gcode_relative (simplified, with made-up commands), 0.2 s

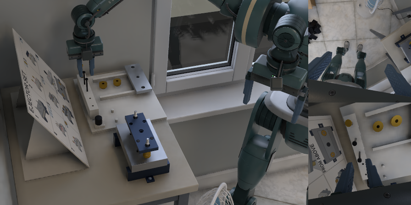R 261 -687 134, 1 1 -100, -75 66 0, 25. L 385 -35 389, 0 0 -100, 0 -100 0, 110. Base. Camera 1318 185 1171, -66 -38 -65, -53 85 4

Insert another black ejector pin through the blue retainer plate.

T1 G91 G1 X-0.3 Y0.3 Z-10.1
